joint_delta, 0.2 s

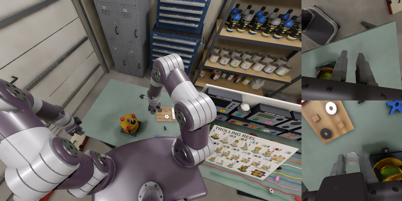R joints -12 28 39 99 -4 13 135, 390 -119 147, 2 -1 -100, -87 49 -2, 31. L joints 32 6 39 113 -1 21 -91, 305 341 240, 0 1 -100, 87 50 0, 22. Torso joints 893. Base. Camera 11 -14 896, 53 -12 -84, -22 -98 0

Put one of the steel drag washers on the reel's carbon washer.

R410449480531530543564469 L501500500500502500498500 B500500500
